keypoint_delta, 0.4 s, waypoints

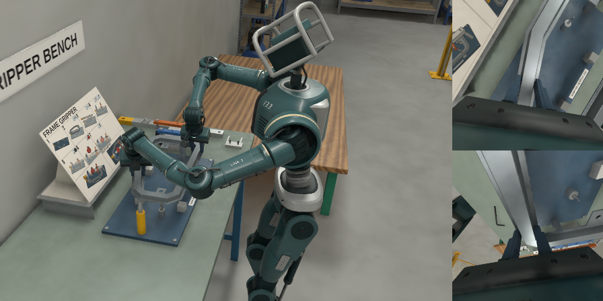R -74 932 1561, 8 92 38, -98 0 20, 28. L -285 936 1378, -4 92 39, 99 -1 12, 28. Base. Camera 1086, 2 51 86, 100 -5 0

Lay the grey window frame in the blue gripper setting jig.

R500534499472500506528500495 L501535500471500496527499502 B500500500
